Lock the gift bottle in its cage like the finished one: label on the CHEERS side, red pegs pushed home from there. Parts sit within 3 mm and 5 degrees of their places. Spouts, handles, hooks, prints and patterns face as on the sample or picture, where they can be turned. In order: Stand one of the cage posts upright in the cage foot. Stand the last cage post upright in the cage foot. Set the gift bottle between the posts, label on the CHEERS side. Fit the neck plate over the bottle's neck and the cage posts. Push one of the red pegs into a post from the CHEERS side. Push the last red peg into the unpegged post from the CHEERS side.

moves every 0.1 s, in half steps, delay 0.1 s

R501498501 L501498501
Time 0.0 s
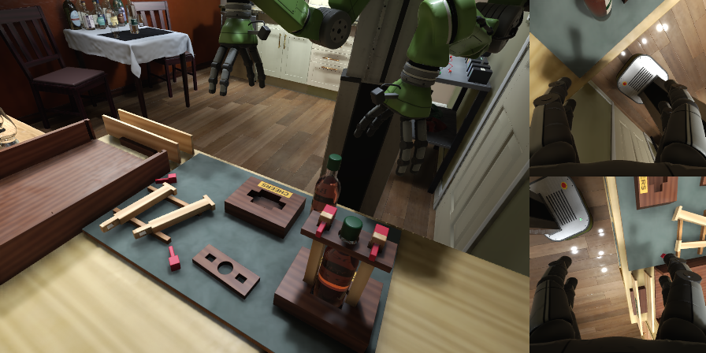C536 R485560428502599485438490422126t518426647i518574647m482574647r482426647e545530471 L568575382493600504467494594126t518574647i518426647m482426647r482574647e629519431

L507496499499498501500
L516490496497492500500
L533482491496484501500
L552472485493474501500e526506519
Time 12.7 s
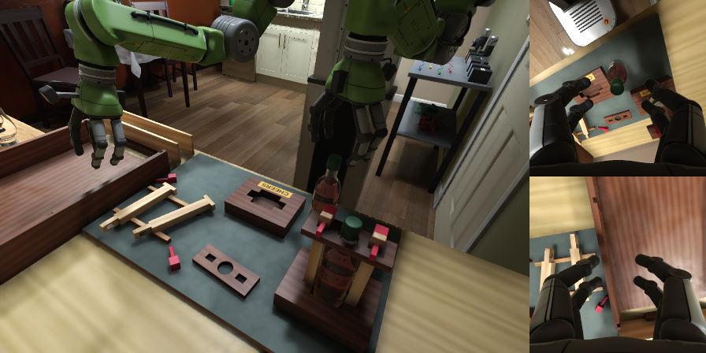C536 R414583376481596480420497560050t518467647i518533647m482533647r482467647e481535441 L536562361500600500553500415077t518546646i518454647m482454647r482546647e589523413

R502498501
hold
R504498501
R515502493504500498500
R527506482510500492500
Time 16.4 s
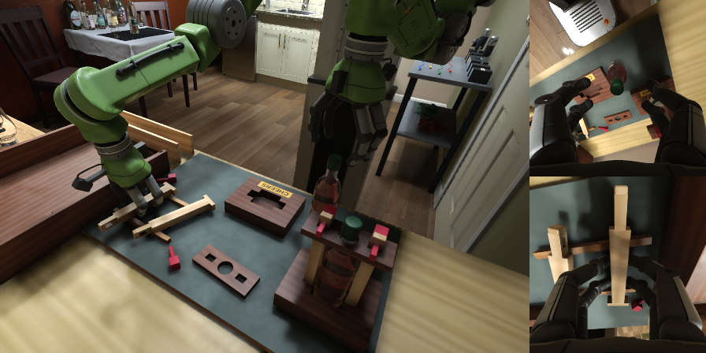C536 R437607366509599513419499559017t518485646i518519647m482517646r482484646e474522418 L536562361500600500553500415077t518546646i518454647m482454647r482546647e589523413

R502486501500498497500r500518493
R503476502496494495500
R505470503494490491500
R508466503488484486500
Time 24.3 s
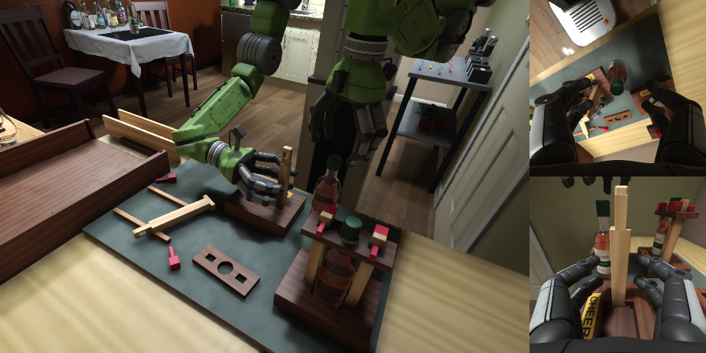C536 R512591366586511451451496413050t519467646i518533646m482533646r482468646e497546452 L536562361500600500553500415077t518546646i518454647m482454647r482546647e589522413

R494498505
R485496511
R476494517504500501500
R469494520513500502500
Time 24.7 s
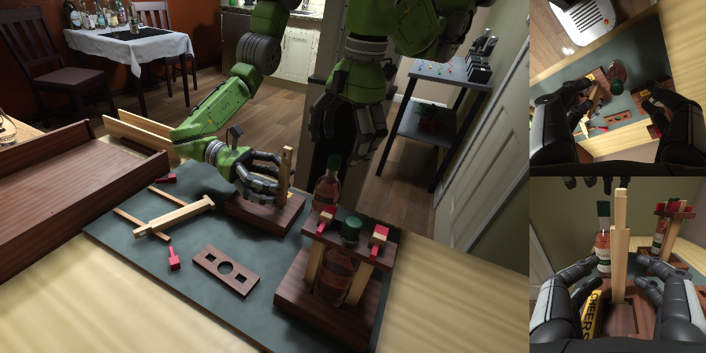C536 R510591368586512450451496413050t519467646i518533646m482533646r482468646e497546452 L536562361499600500553500415077t518546646i518454647m482454647r482546647e589522413

R467494516523502502500
R469492513532504500500
R469490510536506501500
R468490507538506502500
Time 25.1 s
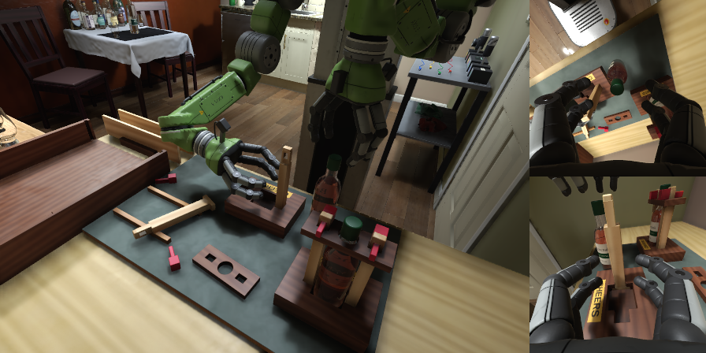C536 R503590371585521452449512415050t519467646i518533646m482533646r482468646e496545453 L536562361500600500553500415077t518546646i518454647m482454647r482546647e589522413

R466490503538508502500
R463490501538508502500
R461490500538510502500
R461488497538510502500
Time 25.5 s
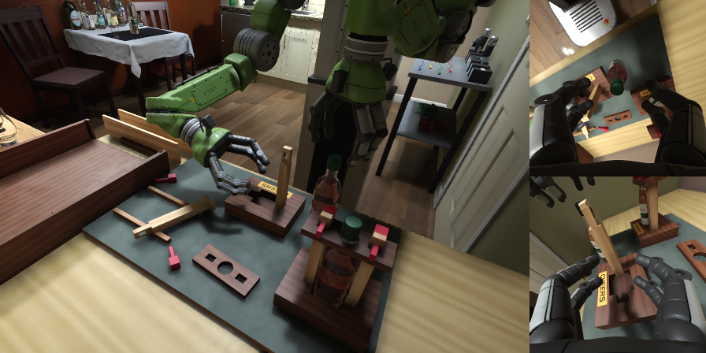C536 R495589371582535454444533424050t519467646i518533646m482533646r482468646e495543453 L536562361500600500553500415077t518546646i518454647m482454647r482546647e589522413

R461488497535512503500
R460488494535512503500
R459490493537514504500
R458488490535516505500
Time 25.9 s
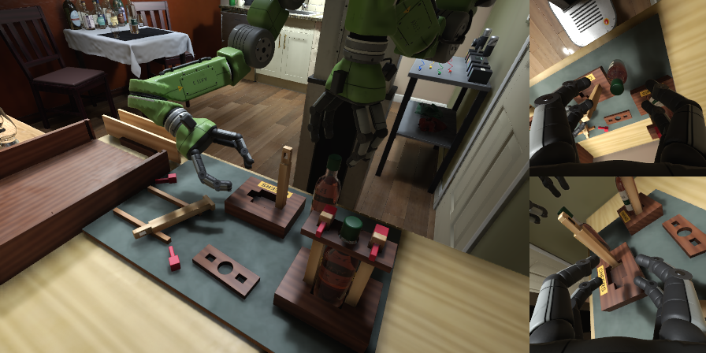C536 R487587370578547458437550440050t519467646i518533646m482533646r482468646e492541450 L536562361500600500553500415077t518546646i518454647m482454647r482546647e589522413

R458490490535516505500
R459490488534516504500
R458490487533518506500
R458492487533520506500
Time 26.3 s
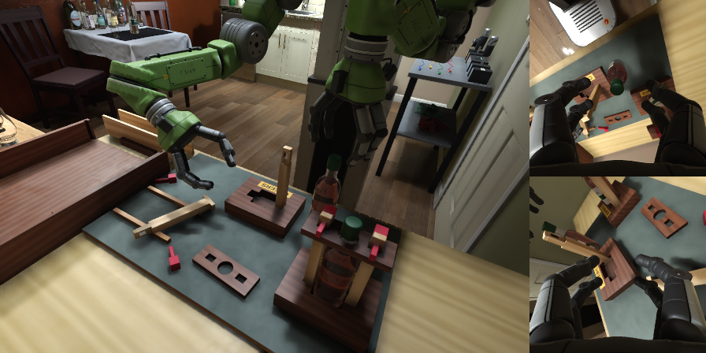C536 R478586368572558462431560459050t519467646i518533646m482533646r482468646e487537446 L536562361500600500553500415077t518546646i518454647m482454647r482546647e589522413

R460492487534520507500
R462492485531520507500
R462494485530522509500
R463496486530522509500
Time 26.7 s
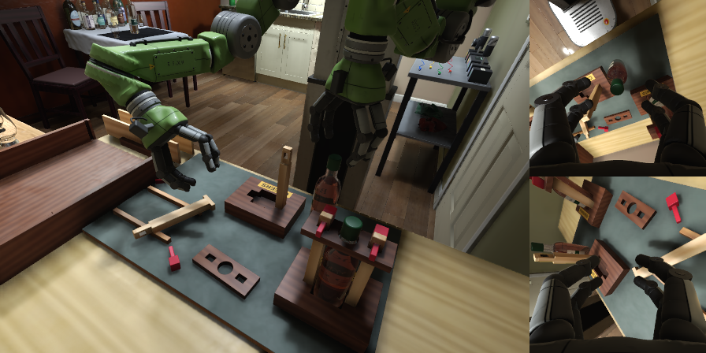C536 R468585365563571468423563488050t519467646i518533646m482533646r482468646e483533440 L536562361500600500553500415077t518546646i518454647m482454647r482546647e589522413

R466496486530524509500
R469498485529524508500
R469498485527526510500
R472500485527526510500
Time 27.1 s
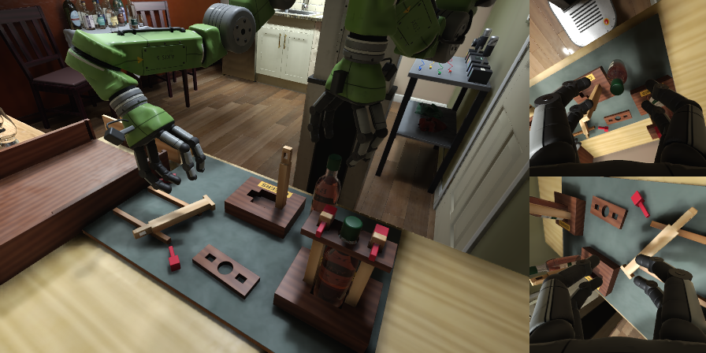C536 R461585362554580475420559514050t519467646i518533646m482533646r482468646e479528435 L536562361500600500553500415077t518546646i518454647m482454647r482546647e589522413

R473502486526526511500
R476506488526526511500e493490475
R481506489525526513500e496492478
R484510488525528513500
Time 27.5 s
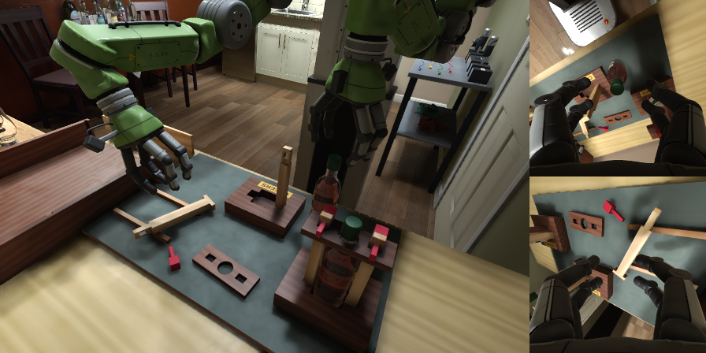C536 R454586359544588482422548540050t519467646i518533646m482533646r482468646e477525430 L536563361500600500553500415077t518546646i518454647m482454647r482546647e589522413

R487510491522528513500
R491514491522528513500
R495516494521530515500
R497518493520530514500
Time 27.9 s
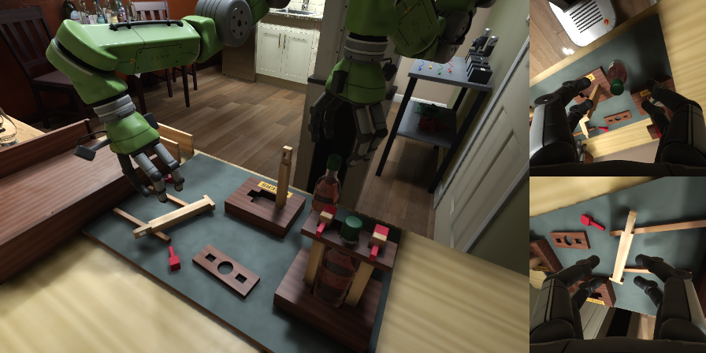C536 R451589357533594490428532562050t519467646i518533646m482533646r482468646e477523425 L536562361500600500553500415077t518546646i518454647m482454647r482546647e589522413

R502524497516524512500
R507526497512518511500
R506522499507512507500
R506516502504506505500
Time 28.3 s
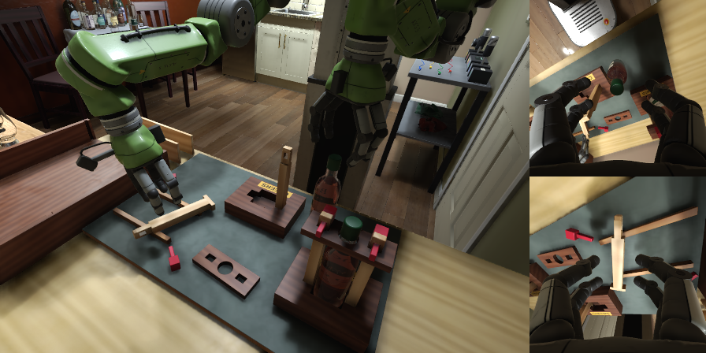C536 R451594356525597495437520575050t519467646i518533646m482533646r482468646e479523423 L536562361500600500553500415077t518546646i518454647m482454647r482546647e589522413

R503508502
hold
hold
hold
R504506501t500505500i500495500m500495500r500505500
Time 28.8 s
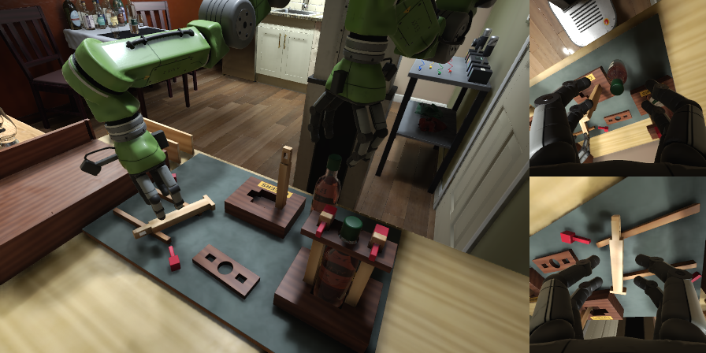C536 R452596356523597496439517577050t519467646i518533646m482533646r482468646e479523422 L536562361500600500553500415077t518546646i518454647m482454647r482546647e589522413

R507514500
R509528501t500505500m500495500
R510536500t500505500i500495500m500495500r500504500
R510536500498502499500t500505500i500496500m500495500r500504500
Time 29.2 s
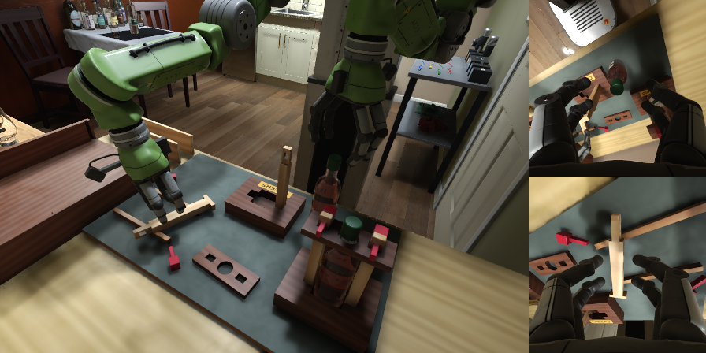C536 R453601356523597496439517577040t519472646i518529646m482528647r482472646e480524422 L536562361500600500553500415077t518546646i518454647m482454647r482546647e589522413

R510528500t500505500i500496500m500495500r500504500
R509520501500500500500t500505500i500496500m500495500r500504500
R504510501t500505500i500496500m500495500r500504500
R503504502t500505500i500496500m500495500r500504500
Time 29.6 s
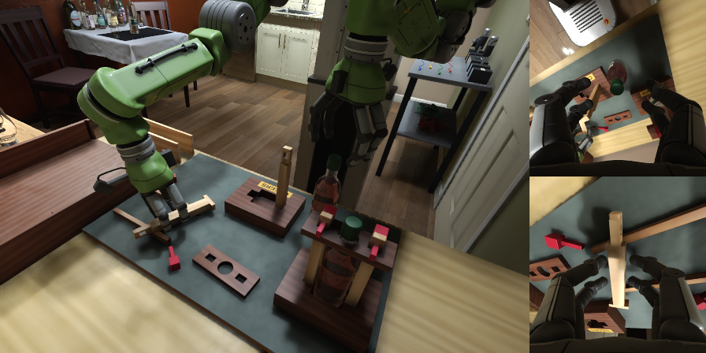C536 R454606355523597496439518577029t519479646i518524646m482522646r482477646e480525421 L536562361500600500553500415077t518546646i518454647m482454647r482546647e589522413

Rt500505500i500496500m500495500r500504500
Rt500505500i500496500m500495500r500504500
Rt500505500i500496500m500495500r500504500
Rt500499500i500501500m500499500r500504500
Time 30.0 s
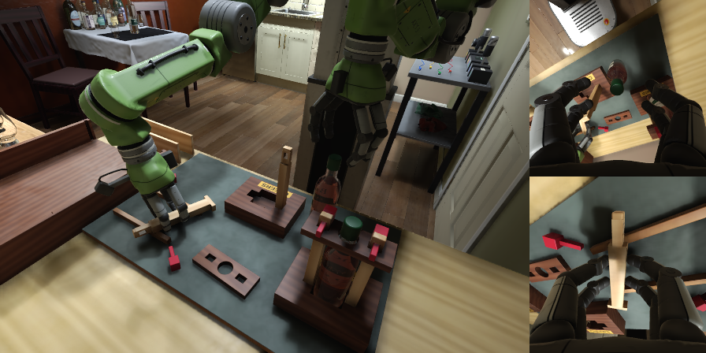C536 R455607355523597496439518577021t519484647i518520647m482518647r482481646e480525421 L536562361500600500553500415077t518546646i518454647m482454647r482546647e589522413

Rt500504498i500495498m500494498r500505498
Rt500509496i500487495m500487494r500512495
Rt500514494i500480492m500480491r500518492
Rt500514494i500480492m500479491r500518492
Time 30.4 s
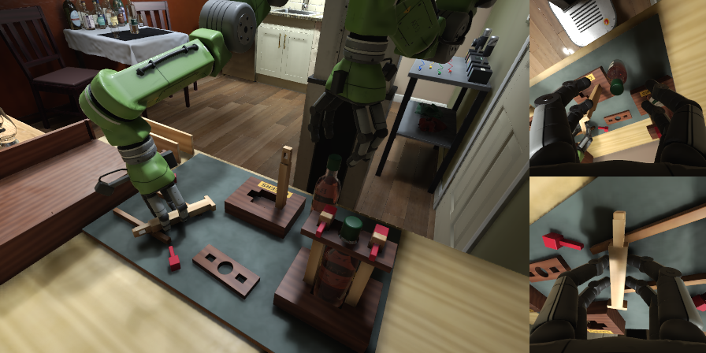C536 R455607355523597496439518577019t519485646i518520646m482517647r482482646e480525421 L536562361500600500553500415077t518546646i518454647m482454647r482546647e589522413

R502492501t500513495m500480492r500518493
R502486501498498499500i500481493
R502476501495494497500r500517494
R503470502493488493500
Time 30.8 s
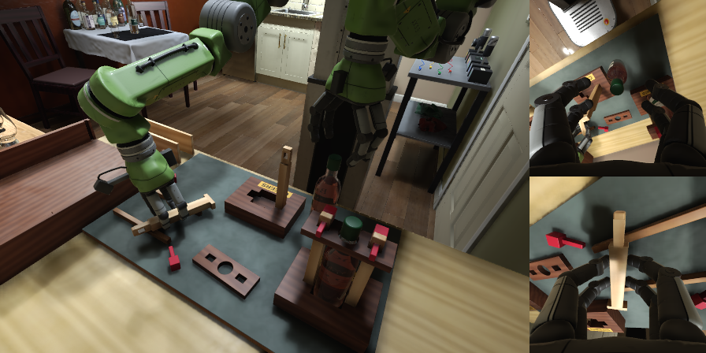C536 R455605355524597496438518577017t519485646i518519646m482517646r482483645e480525421 L536562361500600500553500415077t518546646i518454647m482454647r482546647e589522413

R505466503490480490500
R507468505486474488500
R508468506483470486500
R514468508482468485500
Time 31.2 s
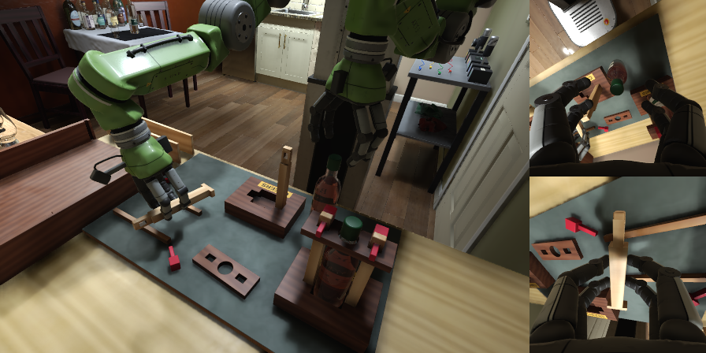C536 R456599356532595492429529564017t519485646i518519646m482516646r482483646e479525423 L536562361500600500553500415077t518546646i518454647m482454647r482546647e589522413

R518466510482468485500
R520468509480470486500
R525468510479470485500
R526468511478470487500
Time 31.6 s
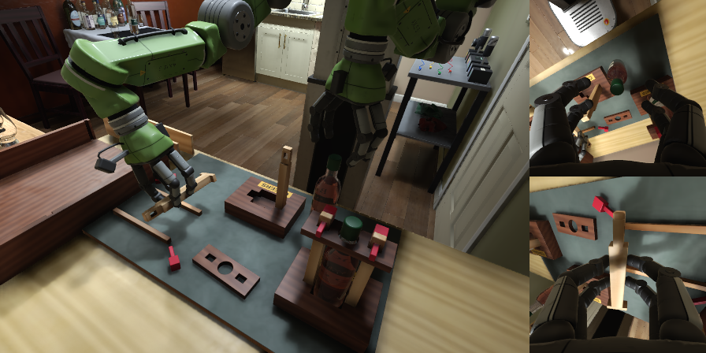C536 R460592357543589487421544542017t519485646i518519646m482516646r482483646e478525426 L536562361500600500553500415077t518546646i518454647m482454647r482546647e589522413

R530468514478472487500
R532468513476472486500
R532468513475472487500
R534470514474472489500
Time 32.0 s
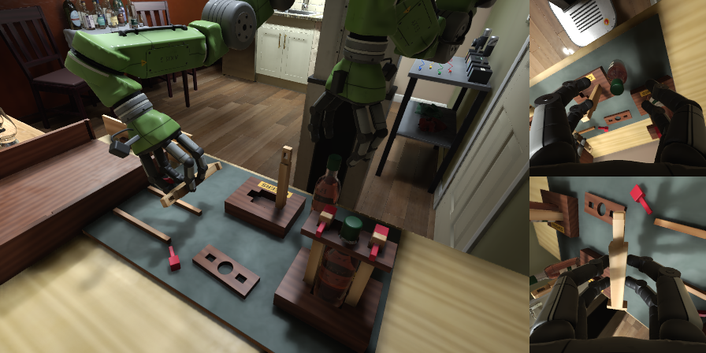C536 R466585359554582483419557517017t519485646i518519646m482516646r482483646e479526430 L536562361500600500553500415077t518546646i518454647m482454647r482546647e589522413

R536472515474474489500
R538472515472474488500
R538474515472476488500
R540476516472476488500
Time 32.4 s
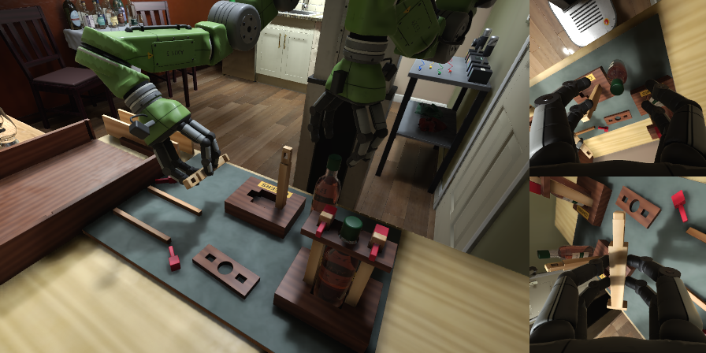C536 R473579362564574478423563490017t519485646i518519646m482516646r482483646e482527435 L536562361500600500553500415077t518546646i518454647m482454647r482546647e589522413

R540478516471476489500
R540478516468478490500
R538480515468478490500
R538482515468480490500
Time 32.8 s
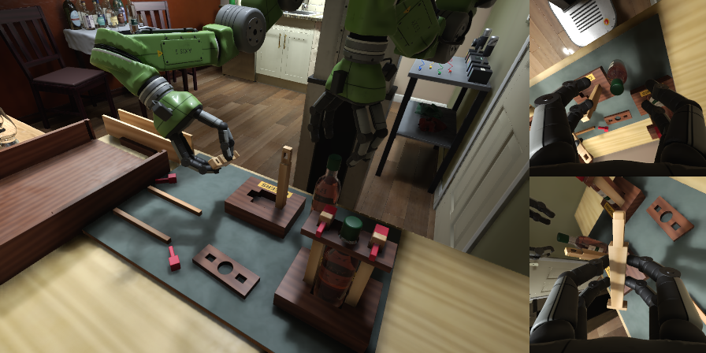C536 R482574365572564474431563464017t519485646i518519646m482516646r482483646e485529439 L536562361500600500553500415077t518546646i518454647m482454647r482546647e589522413

R537484514468480490500
R536488515467480491500
R536490515467482491500
R534492514465484490500
